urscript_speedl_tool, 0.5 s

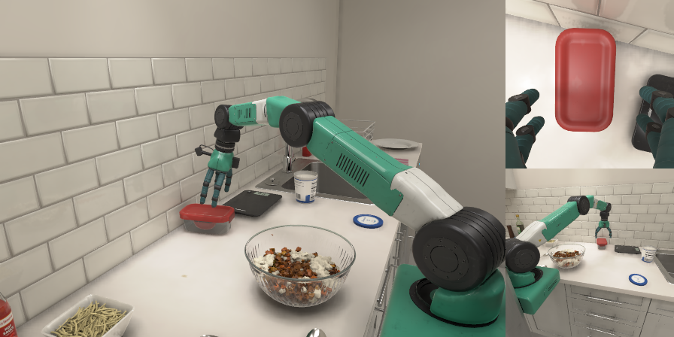R -127 395 1072, -23 97 6, 22 -1 98, 114, tips 19 -65 147, 18 65 147, -18 65 147, -18 -65 147. Camera 518, -1 28 96, 100 2 0

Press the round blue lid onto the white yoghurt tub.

speedl(in_tool([-0.208, 0.047, -0.036, -0.06, -0.32, -0.44]), a=5)
rq_move(25)
set_thumb([0.000, 0.000, 0.000])
set_index([0.000, 0.000, 0.000])
set_middle([0.000, 0.000, 0.000])
set_ring([0.000, 0.000, 0.000])
